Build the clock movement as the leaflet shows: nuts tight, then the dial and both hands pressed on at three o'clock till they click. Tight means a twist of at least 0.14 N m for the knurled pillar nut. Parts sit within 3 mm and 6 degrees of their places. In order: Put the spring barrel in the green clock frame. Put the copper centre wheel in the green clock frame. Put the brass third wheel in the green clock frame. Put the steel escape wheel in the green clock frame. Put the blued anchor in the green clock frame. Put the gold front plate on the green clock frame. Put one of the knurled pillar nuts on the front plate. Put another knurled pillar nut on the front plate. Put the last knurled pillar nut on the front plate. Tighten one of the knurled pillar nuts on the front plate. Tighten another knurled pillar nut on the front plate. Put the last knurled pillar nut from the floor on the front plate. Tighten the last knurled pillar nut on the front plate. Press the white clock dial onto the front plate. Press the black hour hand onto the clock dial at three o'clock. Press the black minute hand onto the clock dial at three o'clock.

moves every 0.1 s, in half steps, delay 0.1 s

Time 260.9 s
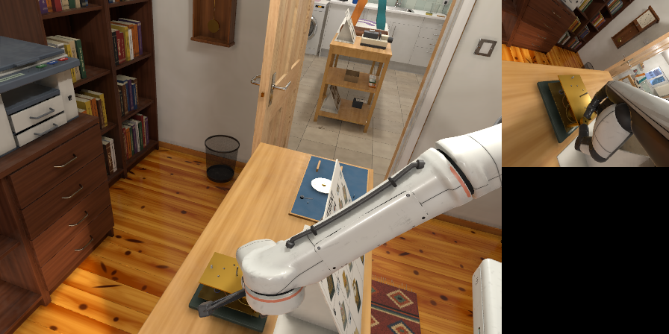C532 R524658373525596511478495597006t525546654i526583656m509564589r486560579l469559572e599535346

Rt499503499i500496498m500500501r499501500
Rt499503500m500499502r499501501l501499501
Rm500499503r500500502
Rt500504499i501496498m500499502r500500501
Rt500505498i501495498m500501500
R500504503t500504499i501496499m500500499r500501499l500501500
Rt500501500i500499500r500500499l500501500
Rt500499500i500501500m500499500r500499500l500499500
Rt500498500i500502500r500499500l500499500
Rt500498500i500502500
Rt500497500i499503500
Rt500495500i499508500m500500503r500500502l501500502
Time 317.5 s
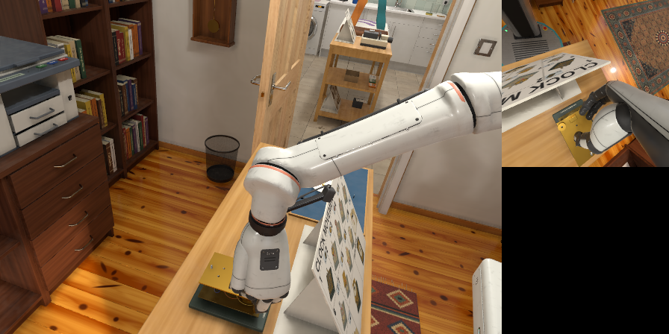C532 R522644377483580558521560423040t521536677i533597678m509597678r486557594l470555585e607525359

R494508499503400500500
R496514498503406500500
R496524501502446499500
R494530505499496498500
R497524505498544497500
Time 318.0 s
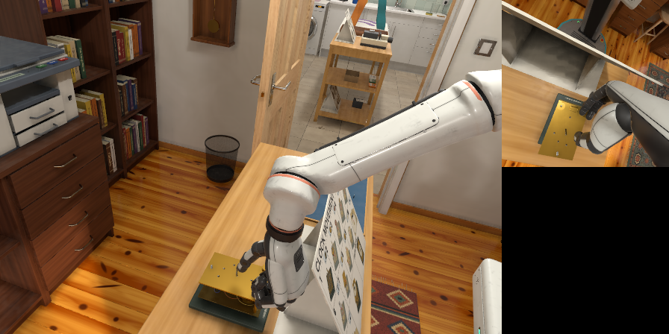C532 R519647375448579533566561457038t521536677i533595677m509595677r486557594l470555585e611521359

R497518510498582497500i501504501
R497516510499598498500m500505502
R500516510501600502500i501507502m500506503
R503516510503602500500i501508502m500507503
R503516510503606500500i501509502m500508504
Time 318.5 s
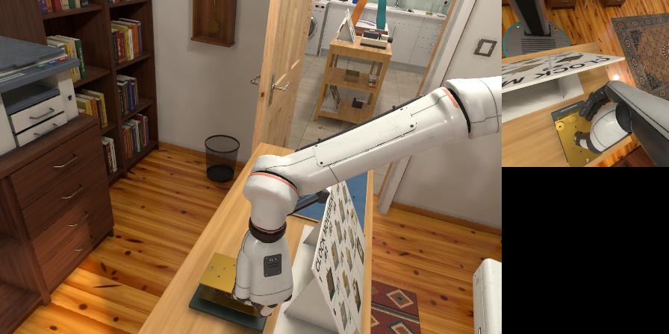C532 R522648376489580558516559421035t521536677i533592677m509593676r486557594l470555585e606526359

R505518509501604502500i501509502m501509504
R507518509502606503500i501510502m501510504
R506518508504606502500i501511502
R507520505504604499500i501511502m500510504
R507520505503606498500i501512502m500511504
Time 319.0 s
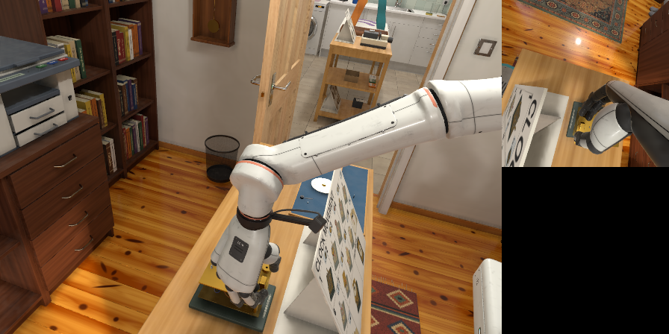C532 R526647375543581541443559443036t521536677i534594677m509594677r486557594l470555585e602530362

R507520505503604498500m500512504
R507520502504604499500i501513502
R507520502504604499500m500513504
R506520501503600498500i501514502
R506522501507590502500m500514504
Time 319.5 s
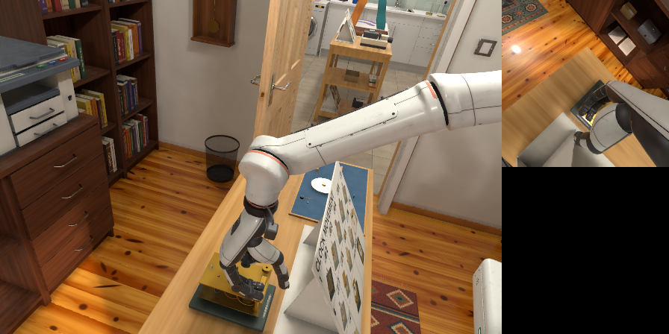C532 R527647370557581486421559516037t521536677i534595677m509595677r486557594l470555585e604529365

R504522499511582507500i500514503m500514505
R506522498511576507500i500515503
R502520499509578505500i501516503m499515505
R500518500508580501500i501517502m499515504
R497516502506584498500m500516504
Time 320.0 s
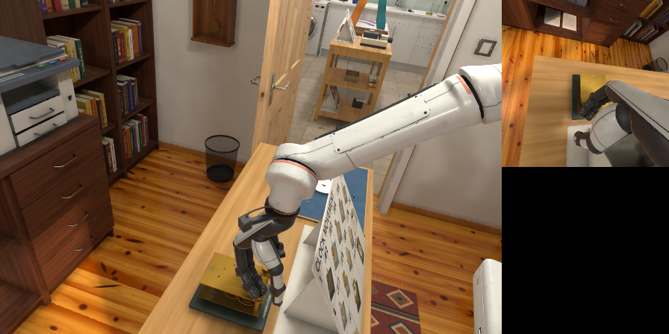C532 R525648367526587458451550572037t521536677i533594678m509595678r486557594l470555585e611522363

R494514505501592494500i501518502
R494514505498594494500i502517502
R497516505498556494500
R501516504499518496500
Rm500509503
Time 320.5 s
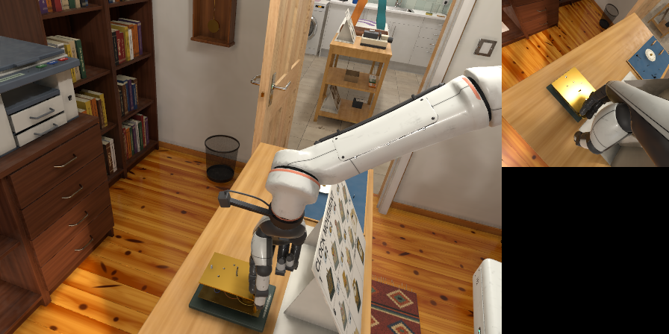C532 R522647366495587451507549587042t521536677i533599678m509600679r486557594l470555585e612521361

Ri503513502
R502514503i503512502m500508503
R501500504m500507502
R502490506497492500500m500506502
R505492506500454500500i501507500m500502500
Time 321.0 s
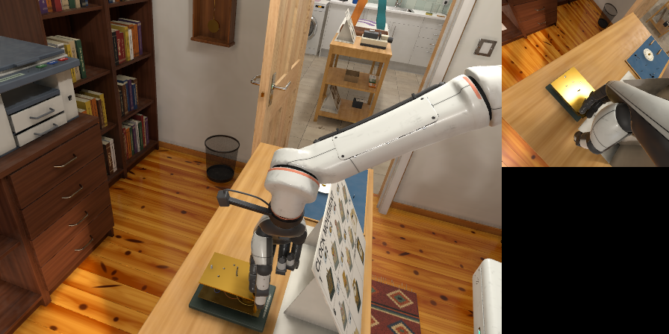C532 R522646366496587451507549587048t521536677i535605680m509606681r486557594l470555585e612521360

R507500505500418500500i500501500m500493498
R505502506499410498500i498491499m500491497
R505502509495414497500i498489499
R503502510492418496500i499490499m500496499
R499502511491424492500i500495499
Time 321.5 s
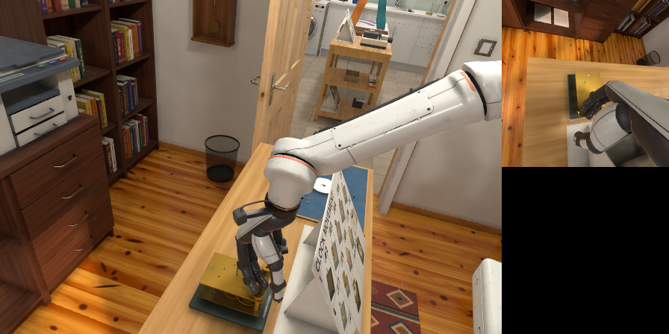C532 R526645368533586460447552568042t521536677i534600679m509598678r486557594l470555585e612521362

R496500511491428489500i500498499
R496502508491424489500
R499504508494414492500
R499504508498404497500
R496502508499398498500
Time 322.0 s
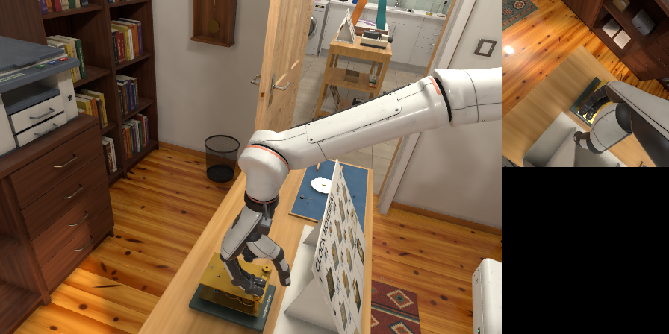C532 R528644372560580493421560509040t521536677i534597678m509597678r486557594l470555585e605528365

R498502507500396500500
R496502508498396501500
R496502508497398500500
R493504508499396498500
R492504506500396500500
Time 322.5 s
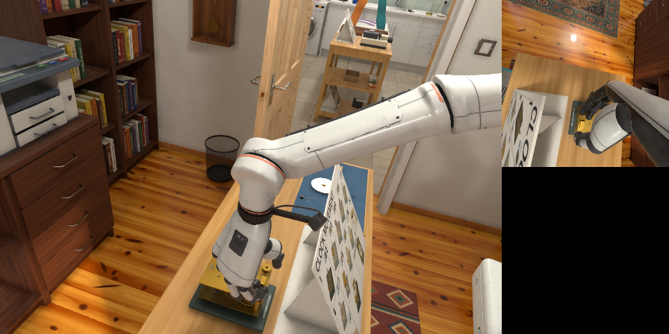C532 R526644376538580547450560438040t521536677i534597678m509597678r486557594l470555585e604529362

R493502503500398500500
R495502504499398498500
R495504504499402498500
R494504502499402498500
R493504501502402499500
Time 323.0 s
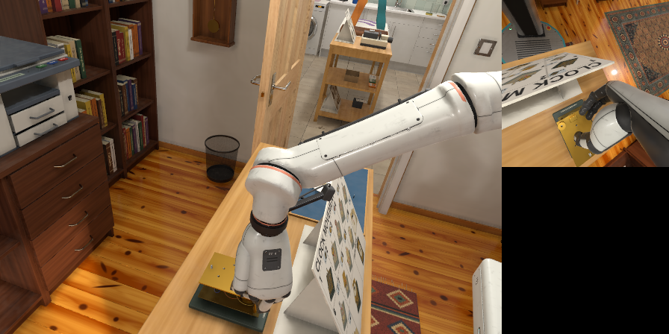C532 R522644377481580557524560424040t521536677i534597678m509597678r486557594l470555585e607525359

R494510499503400500500
R494516499503414500500
R494526502502456499500
R494530505499504498500
R497522505499552498500m500502500
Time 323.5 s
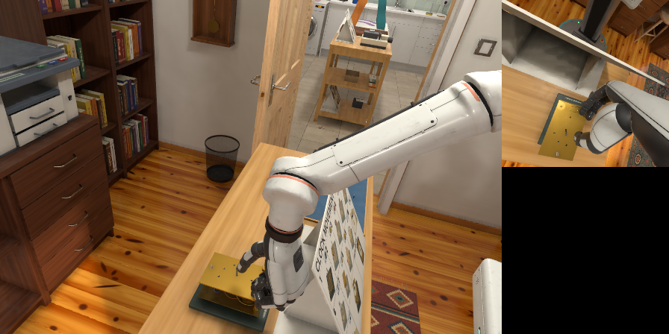C532 R519647375449579533566561456037t521536677i534596678m509594677r486557594l470555585e611522359

R496518508499588498500
R497516510499600498500i500503501m500507502
R500516510500602500500i500504501m500508503
R502516509502602503500i500505502m500509504
R503516510502604503500m500510504
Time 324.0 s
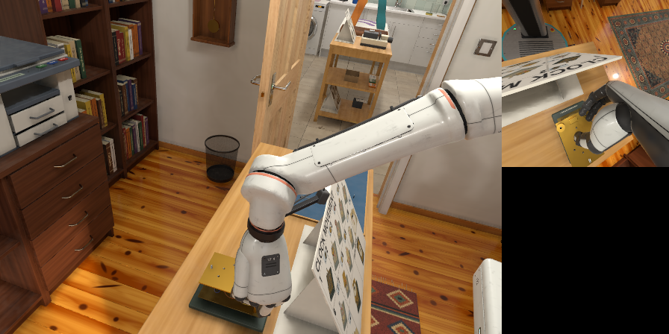C532 R522648376491581558514559420036t521536677i534594677m509592675r486557594l470555585e605527359

R503516510504606502500i500506502m500511505
R505518509504606502500m500511504
R505518509504606502500i499506501m500512505
R506518508504606499500i499507501m500513505
R505518506504606499500
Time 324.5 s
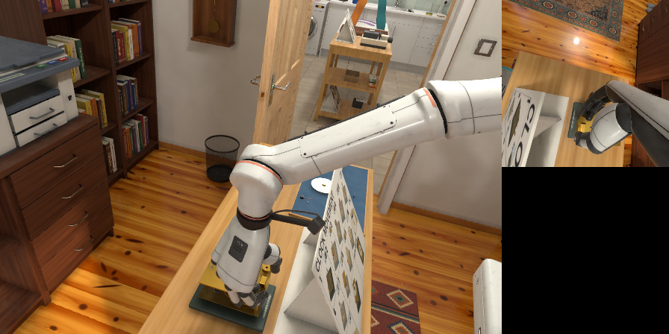C532 R526647374545581539441559445037t521536677i534595678m509593677r486557594l470555585e602530362

R505520506504606499500m500514505
R505520506506604498500i499507501
R504520505506604498500m500515505
R505520503504598499500m500516505
R505520503505588503500
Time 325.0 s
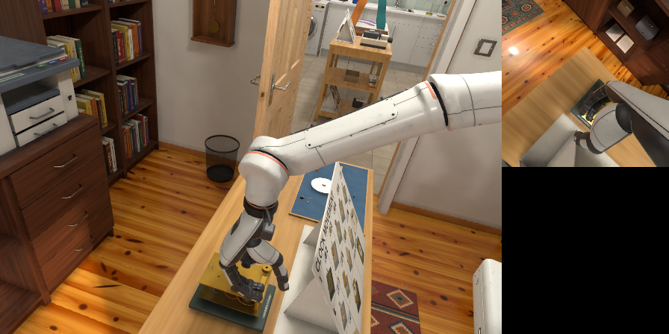C532 R527647370556581484421559519037t521536677i534596678m509594677r486557594l470555585e604529365

R507522502511580507500m501517505
R506520501513576507500m501518505
R504518502510578503500i499508500m501519505
R501516502507582499500m501520505
R498514504505586496500
